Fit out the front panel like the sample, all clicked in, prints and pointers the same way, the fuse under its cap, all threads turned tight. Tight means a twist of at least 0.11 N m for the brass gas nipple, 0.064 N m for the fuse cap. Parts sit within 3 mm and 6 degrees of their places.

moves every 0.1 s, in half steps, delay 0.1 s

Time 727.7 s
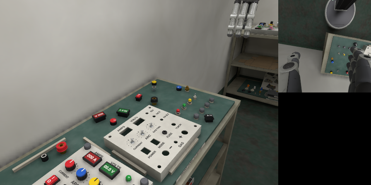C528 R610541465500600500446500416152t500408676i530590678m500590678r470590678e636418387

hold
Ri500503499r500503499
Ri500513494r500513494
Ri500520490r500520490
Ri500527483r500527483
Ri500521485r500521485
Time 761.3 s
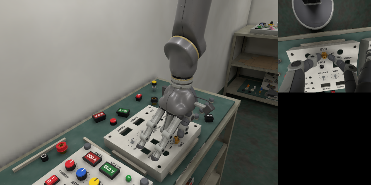C528 R524603368497600496440495420020t500477676i530624657m500521678r470625657e548438360

R497500500500390500500
R497500500500390500500e504504515
R500500500500390500500
R500500500500392500500
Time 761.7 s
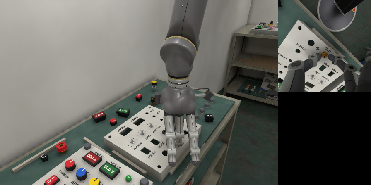C528 R524603368501600495521495402020t500477676i530624657m500521678r470625657e549439364

R499500498500396500500e502504512
R499500498499418498500
R500500500500446500500t500504500m500496500
R500500500500474500500t500505500m500495500
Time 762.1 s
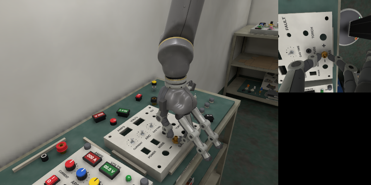C528 R524603367504600496572494431019t500478676i530624657m500520678r470625657e550439366

R500500500m500495500
R500500500500500500500t500505500m500495500
Rt500505500m500495500
Rt500504498i500498502m500492497r500498502
R500500500500504500500t500506498i500496503m500490496r500496504
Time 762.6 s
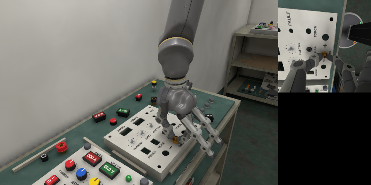C528 R524603368504600496577495436009t500483676i530624657m500516679r470625657e550439367

R500502500500520500500i500495504r500495504
R500500500500542500500t500506498i500496503
R500500500500572500500t500507498i500497502m500490496r500498502
R501502502500596500500i500497503m500489496r500497502
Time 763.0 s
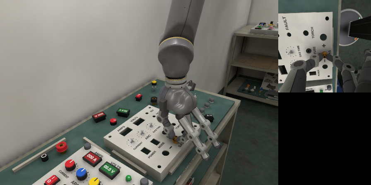C528 R524603367503600496560495420008t500483676i530619661m500514678r470619661e550439366

R501500502500606500500t500508497i500497503m500488495r500496503e493496480
R503500500500608500500t500509497i500497502m500486495r500497502
R502502499500608500500t500509496m500485494r500498502
R502502499500608500500t500510496i500498501m500485494r500497502
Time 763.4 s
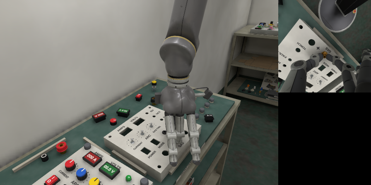C528 R524603368499600495493495400007t500484676i530616664m500514678r470616664e549438363

R503500497500608500500t500511495i500498501m500484493
R503502497499608498500t500512495i500498502m500483493
R502502496499608498500t500513495i500498502m500482492r500499501
R502500496500606500500
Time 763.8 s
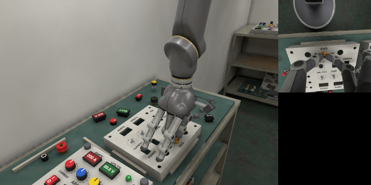C528 R524603368496600497421495439006t500484676i530614666m500513678r470613666e547438359

R502502496500606500500t500514494i500498501m500481492r500498502
R500502494500608500500t500515494i500498501m500479491r500497502
R500502494499608498500
R500502494499608498500t500516493i500498501m500477490r500499500e470506439
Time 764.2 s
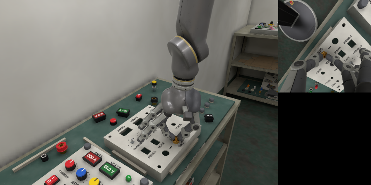C528 R524603368494600501402494517006t500484676i530611667m500513677r470612667e545437354

R499502496500608500500t500517493m500476489r500498501
R498502494500608500500t500517492i500498501m500475488
R496502495499604498500
R496502495499600498500t500519491i500498501m500473486r500498501
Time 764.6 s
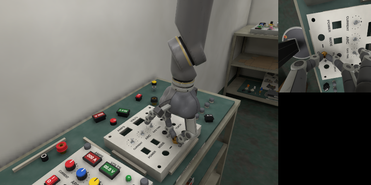C528 R524603368497600504447494585005t500484676i530609669m500513678r470609669e539439340

R496502495502598499500
R496504498500598500500t500520490i500498501m500471485r500498501
R496504498500596500500t500521490i500498501m500470484r500498501
R496504498500596500500
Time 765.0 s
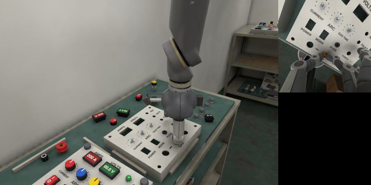C528 R524603367501600505522495598005t500484676i530607669m500513677r470607670e532445323

R494506500500600500500t500522489i500498502m500468483r500498501e475542442
R496506501500602500500
R496508501498602501500t500523488i500498502m500466482r500498502
R497508503498606501500
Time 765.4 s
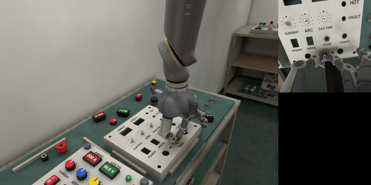C528 R524603367505600503588494547005t500485676i530605671m500513677r470605671e527454308

R497508503498608501500t500525487i500497501m500464480r500497502e480544473
R498510504500608500500e481544474
R498510504500600500500t500526486i500498501m500463478e483538483
R500510503500580503500i500499501m500461477r500498501e487530490
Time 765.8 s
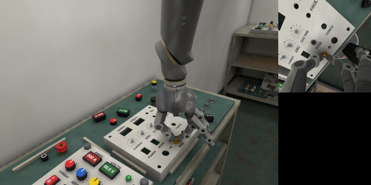C528 R524603367506600499597494476005t500485675i530602673m500513677r470602673e524460303

R500510503500560503500
R500510503501544502500t500527485i500498501m500459475r500497501
R500510503501534502500
R498510501501524502500t500529484i500497501m500457473r500498501
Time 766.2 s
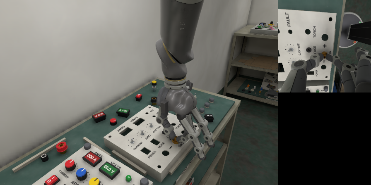C528 R524603367505600496573494432005t500485675i530601674m500513677r470600674e523465300

R498510501501514502500
R497510500501506502500t500529484i500498501m500455471r500498501
hold
Rt500530483i500498501m500453469r500498501
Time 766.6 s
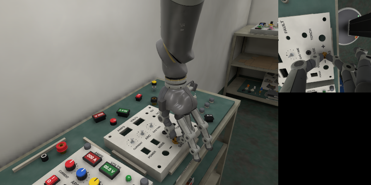C528 R524603368505600496564494424005t500485675i530598675m500514677r470598675e522465300

hold
R497508500i500498501r500498501
R497502500
R497500500500502503500t500519491m500469484
R499500498t500503499i500501500m500494498r500501500
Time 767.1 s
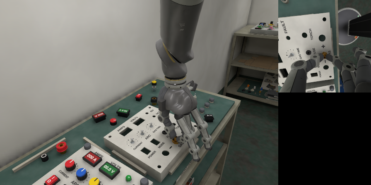C528 R524603368505600496564494424005t500485675i530595676m500514678r470596676e523465300

Rt500499500m500501500
R499500498t500497500m500502500
Rt500497500m500503500
Rt500495500i500505497m500504500r500505497
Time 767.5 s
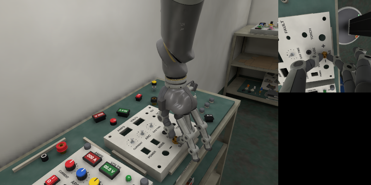C528 R524603367503600496564495423011t500482675i530597676m500516678r470597676e523465300

Ri500515491m500504500r500515491
Ri500517490r500520488
Rt500498500i500516489r500516489
R501500502i500514490r500512490
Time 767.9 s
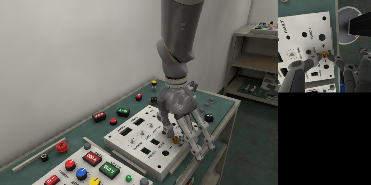C528 R524603367503600496564495423018t500479676i530612667m500520678r470614666e523465300

R501496502i500510492r500505496
R501490502i500506495r500510491
R500482500i500502498r500509492
R500474500i500504496r500505496
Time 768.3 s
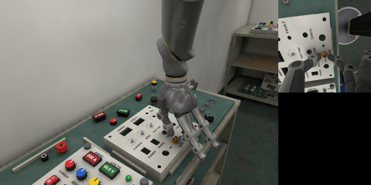C528 R524601368503600496564495423019t500478676i530621660m500520678r470621660e523464300

R503474503500498500500t500501500i500503497m500497499
R510486518500496500500t500509497i500501499m500485494r500499500
R518496540500494500500t500502500i500503497m500497499r500501499
R529500569500488500500t500511496i500501499m500484494r500497503
